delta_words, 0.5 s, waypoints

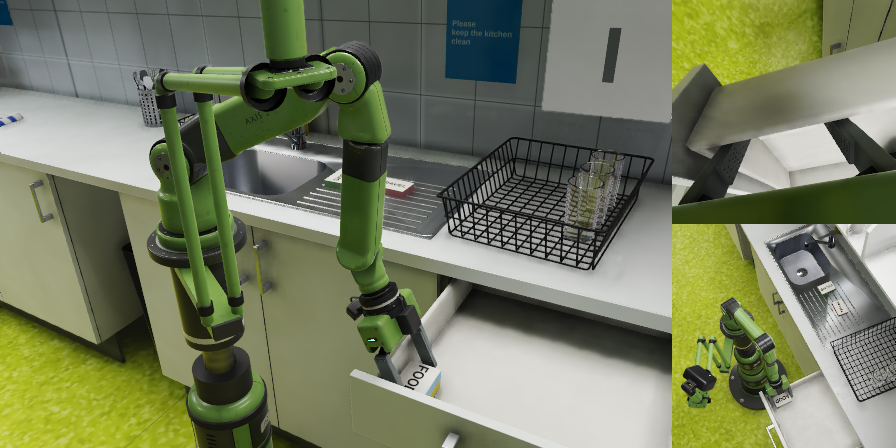R 91 668 742, 34 91 -21, 53 0 85, 90. Camera 1408, -3 45 89, 100 6 0

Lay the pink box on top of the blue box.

R right 2 up 78 away 14 tipnear 1 ccw 3 tipright 1
